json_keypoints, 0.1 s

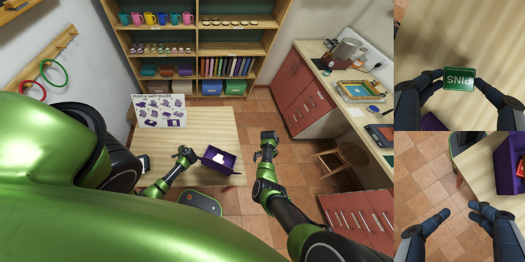R 516 -272 914, -25 11 -96, 10 99 8, 32, tips 0 -25 145, 12 24 147, -12 24 147. L 343 247 877, -8 17 -98, 71 70 6, 55, tips 0 36 145, 12 -37 147, -12 -37 147. Base. Camera 95 26 1812, 46 19 -86, 38 -93 0
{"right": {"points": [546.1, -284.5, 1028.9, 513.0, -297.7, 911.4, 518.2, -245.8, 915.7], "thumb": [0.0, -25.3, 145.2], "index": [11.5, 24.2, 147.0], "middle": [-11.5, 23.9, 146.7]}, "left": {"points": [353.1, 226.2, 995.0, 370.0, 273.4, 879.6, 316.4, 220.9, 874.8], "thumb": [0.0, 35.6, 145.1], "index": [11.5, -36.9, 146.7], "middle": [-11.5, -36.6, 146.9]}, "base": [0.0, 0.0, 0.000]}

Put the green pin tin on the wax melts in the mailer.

{"right": {"points": [545.9, -284.8, 1028.8, 513.1, -297.7, 911.2, 518.2, -246.2, 915.6], "thumb": [0.0, -25.4, 145.1], "middle": [-11.5, 23.8, 146.8]}, "left": {"points": [423.8, 197.9, 1015.7, 443.1, 242.3, 901.8, 395.5, 205.9, 895.5], "thumb": [0.0, 25.0, 143.2], "index": [11.5, -28.0, 145.6], "middle": [-11.5, -27.8, 146.0]}, "base": [0.0, 0.2, 0.000]}
